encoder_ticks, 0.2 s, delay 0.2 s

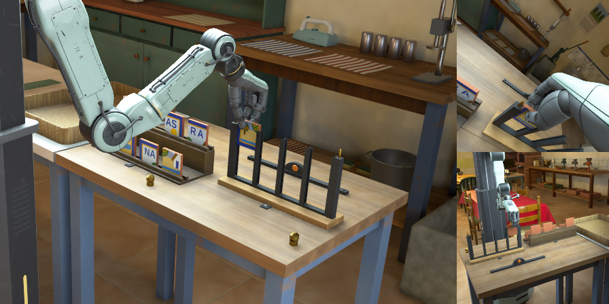R joints 27 14 113 5 -87 -13, 597 -222 193, 3 -8 -100, 97 -23 5, 3, tips 20 44 148, 31 66 150, 9 67 150, -14 52 68. Torso joints 712. Base. Camera -867 -949 718, 83 44 -35, 49 -87 7
2352,2209,3334,2109,1053,1901,3,20,44,148,31,66,150,9,67,150,-14,52,68,712,0,0,2048

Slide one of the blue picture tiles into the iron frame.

2353,2155,3249,2111,1195,1887,0,24,72,137,28,52,144,7,54,143,-14,52,68,712,0,0,2048
